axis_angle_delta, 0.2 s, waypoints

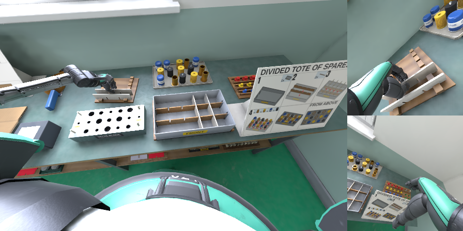R 418 -310 527, 0 0 -100, 100 0 0, 96, tips 15 -12 123, 21 106 124, 4 106 125, -13 107 122, -28 104 102. L 515 417 46, 3 1 -100, -99 -13 -3, 0, tips 16 -43 122, 21 -57 124, 4 -57 123, -10 -40 66, -21 -39 60. Base. Head 8 53. Camera 109 11 521, 52 9 -85, 14 -99 -1

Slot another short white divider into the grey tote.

right position: -0.1 -0.1 0.1; rotation: 0.32 0.93 -0.18 0.3
left position: 0.1 0.0 1.9; rotation: 0.11 -0.83 0.54 0.6; thumb: 0.3 -1.6 -0.7; index: -0.1 0.7 -0.3; middle: 0.0 0.7 -0.4; ring: 0.0 0.0 0.0; little: 0.0 0.0 -0.1
base: 0.0 0.0 0.0
